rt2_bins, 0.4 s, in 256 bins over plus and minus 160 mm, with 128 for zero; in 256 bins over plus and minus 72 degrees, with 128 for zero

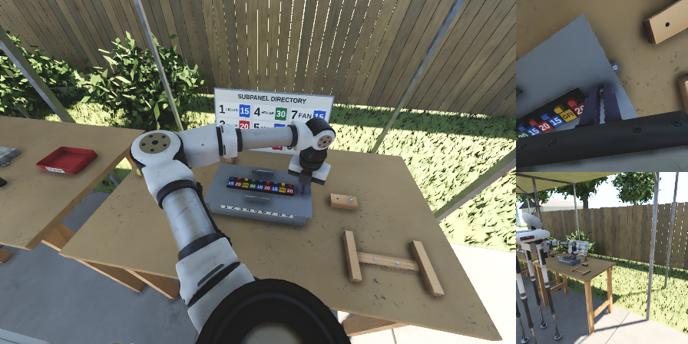R 668 -64 90, 0 0 -100, -26 -96 0, 8. Base. Head 10 46. Camera 250 14 585, 69 12 -72, 18 -98 0

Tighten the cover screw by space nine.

0 128 128 129 128 127 36 255 128 128 128 128 128
